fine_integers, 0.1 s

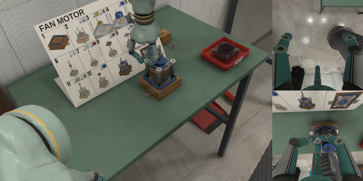R 617 -263 125, 1 0 -100, -90 -43 -1, 18, tips 0 -16 146, 16 7 146, -14 9 146. L 539 290 231, 0 0 -100, 0 -100 0, 142, tips 0 82 147, 71 -41 147, -71 -41 147. Base. Camera 377 362 676, 29 -63 -72, -93 -35 -7
61734,-26297,12540,-26491,16805,-58,1778,0,-1645,14622,1553,744,14635,-1417,940,14606,53930,29012,23121,31408,0,-28,14210,0,8200,14657,7109,-4105,14653,-7109,-4103,14653,0,0,0

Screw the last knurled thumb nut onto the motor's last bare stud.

61677,-26226,12510,-27922,14312,-38,1616,0,-1745,14622,1353,844,14635,-1417,840,14606,53931,29013,23120,31410,1,-9,14210,0,8202,14656,7109,-4106,14652,-7110,-4104,14653,9,15,3
